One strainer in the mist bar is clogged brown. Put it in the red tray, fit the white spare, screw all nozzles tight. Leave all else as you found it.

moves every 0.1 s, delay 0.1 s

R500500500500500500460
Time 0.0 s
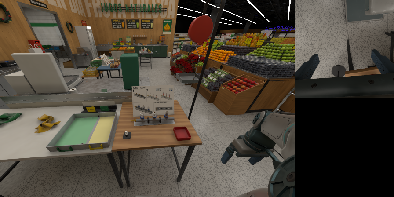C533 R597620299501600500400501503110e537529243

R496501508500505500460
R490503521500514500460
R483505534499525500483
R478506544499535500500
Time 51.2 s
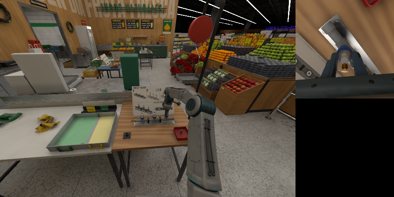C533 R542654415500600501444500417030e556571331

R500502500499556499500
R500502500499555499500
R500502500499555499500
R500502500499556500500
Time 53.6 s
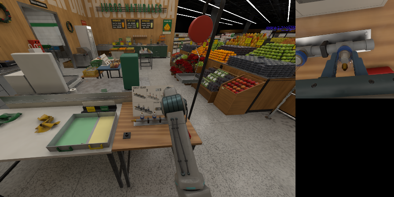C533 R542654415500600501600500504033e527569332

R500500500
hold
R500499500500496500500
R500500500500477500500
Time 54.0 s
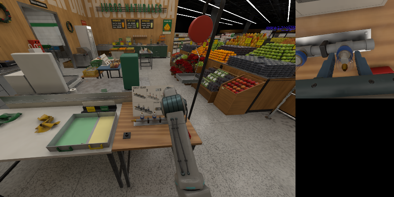C533 R542654415500600500600500506041e527570332

R500500500500456500500
R500500500500447501500e516496498
R500500500500445501500
R501499500500445501500
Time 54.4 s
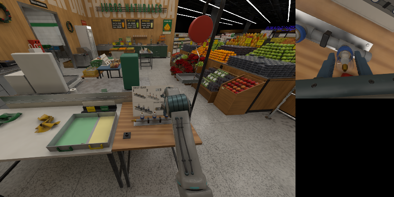C533 R542654415500600500577500564041e531569332

R500499499500445500500
R500500500500445500500
R500500500500445501500
R500500500500445501500
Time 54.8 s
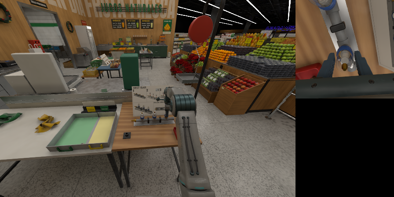C533 R542654415500600500504500600041e537568332

R500500500500445501500
R500500500500446501500
R500500500500446500500
R500500499500445500500
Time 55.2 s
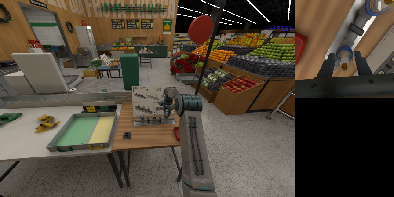C533 R542654415500600500422500562041e544568331

R500500500500445501500e516503500
R501500500500445501500
R501500500500445500500
R499500499500445500500
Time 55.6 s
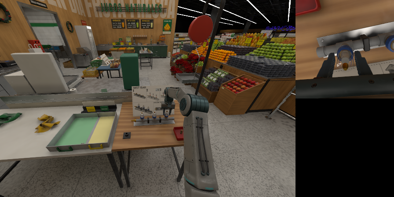C533 R542654415500600500400500494041e548569331

R499500500500445500500
R501500500500445500500
R501500500500446501500
R500500500500446501500
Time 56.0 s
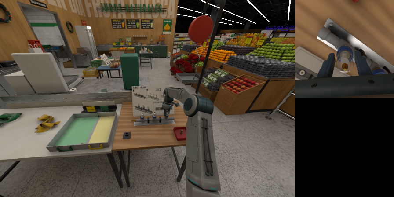C533 R542654415500600500438500422041e554570331

R500500500500445500500e515507501
R500500500500445500500
R500500500500445501500
R500500500500445501500
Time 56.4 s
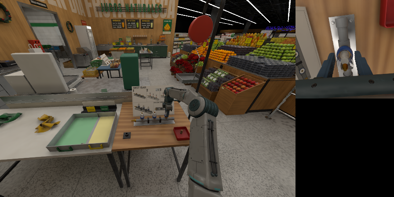C533 R542654415500600500515500401041e560573332

R500500500500445500500
R500500500500445500500
R500500500500445501500
R500500500500445501500
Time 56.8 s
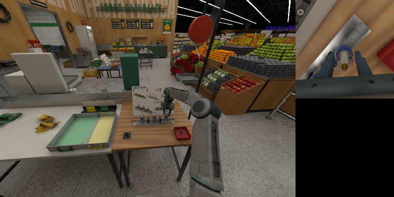C533 R542654415500600500589500454041e565577332

R500500500500448501500
R499500500500461500500
R500499500501477500500e507504500
R500500499500489500500
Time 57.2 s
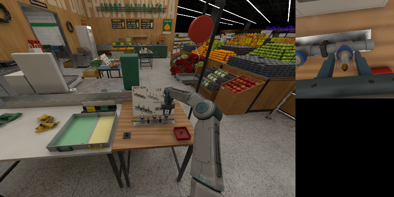C533 R542654415500600500600500509041e568579333

hold
hold
R500499500500501500460
hold
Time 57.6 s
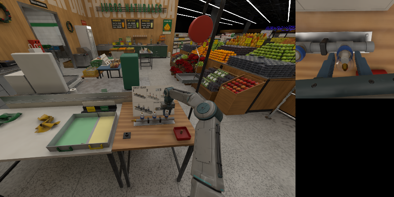C533 R542654415500600500599500515041e569580333

hold
hold
R500500500500504500500
R500500500500523500500
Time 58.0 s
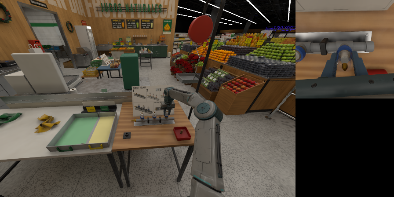C533 R542654415500600500599500512030e569580333

R500500500500543500500
R500500500500553500500
R500500500500555499500
R500500500500555499500
